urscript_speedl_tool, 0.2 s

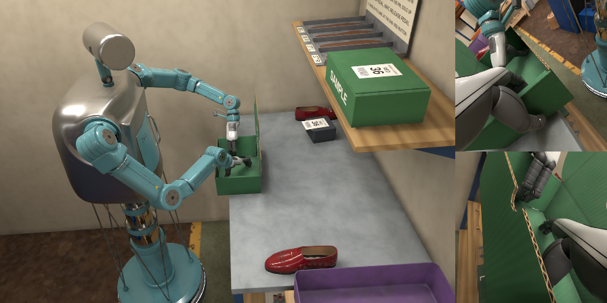R -52 1054 1229, 2 100 2, 71 -2 71, 96, tips 15 -37 105, 21 129 107, 4 130 108. L -62 1018 1384, 0 100 3, -2 -3 100, 36, tips 16 -22 124, 21 -73 125, 4 -74 125. Base. Camera 1901, -5 60 80, 100 8 0

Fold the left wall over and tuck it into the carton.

speedl(in_tool([0.000, 0.000, 0.000, 0.00, 0.00, 0.00]), a=5) # right
rq_move(0) # right
set_thumb([-0.005, -0.004, 0.003]) # right
set_index([0.000, 0.000, 0.000]) # right
set_middle([0.000, 0.000, 0.000]) # right
speedl(in_tool([-0.005, 0.011, 0.008, 0.16, 0.01, 0.01]), a=5) # left
rq_move(186) # left
set_thumb([0.001, -0.017, -0.002]) # left
set_index([0.004, 0.018, -0.006]) # left
set_middle([0.000, 0.014, -0.006]) # left
set_base([0.000, 0.000, 0.00])
